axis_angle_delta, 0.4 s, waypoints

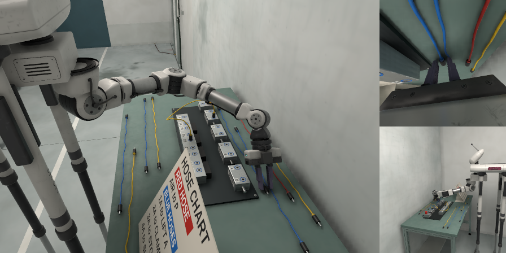R 772 -201 19, -6 -58 -81, 100 -10 -1, 22. Base. Camera 401 -722 648, 18 82 -55, 97 -23 -2

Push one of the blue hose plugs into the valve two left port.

position: 0.0 0.0 0.0; rotation: 0.00 0.00 -1.00 0.5; gripper: 0.0
base: 0.0 0.0 0.0
